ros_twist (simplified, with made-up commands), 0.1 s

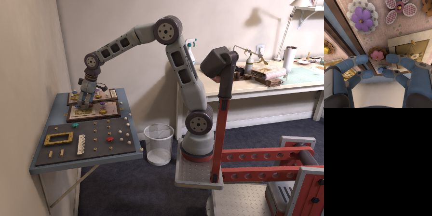R 903 -63 846, 34 -2 -94, -10 99 -5, 35, tips 18 -27 131, 18 24 131, -18 18 129, -18 -18 129. Base. Camera 387 1019 1382, 9 -89 -44, -99 -11 0

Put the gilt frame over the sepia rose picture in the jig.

twist: {linear: {x: 0.000, y: 0.000, z: 0.070}, angular: {x: 0.00, y: 0.00, z: 0.00}}
gripper: {position: 0.036}
thumb: {thumb_x: 0.000, thumb_y: 0.000, thumb_z: 0.000}
index: {index_x: 0.000, index_y: 0.000, index_z: 0.000}
middle: {middle_x: 0.000, middle_y: 0.016, middle_z: 0.010}
ring: {ring_x: 0.000, ring_y: -0.012, ring_z: 0.004}
cmd_vel: {linear: {x: 0.000, y: 0.000}, angular: {z: 0.00}}
